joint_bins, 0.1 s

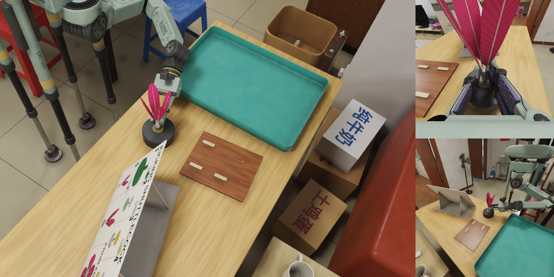R joints -99 72 99 139 63 41 54, 576 -82 90, 31 -88 -35, -95 -31 -7, 16. Torso joints 618. Base. Camera 1041 -661 1115, -23 50 -84, 84 53 8

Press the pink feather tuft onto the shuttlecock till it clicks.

128 127 129 128 129 128 129 0 128 128 128 128
